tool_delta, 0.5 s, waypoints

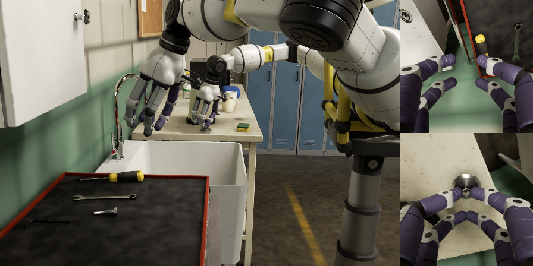R 13 517 2109, -22 97 13, -52 0 -86, 13, tips 29 -19 233, 29 20 234, -29 9 233, -29 -10 233. L -162 280 1143, -36 93 12, -32 0 -95, 44, tips 29 35 234, 29 -35 235, -29 -35 234, -29 35 235. Camera 1414, 0 26 96, 100 -1 0

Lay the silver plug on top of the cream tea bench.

R502500508500500500487t500525488i500461481m500465480r500535481 L500500500500500500499t500501500i500500499m500500500r500500500
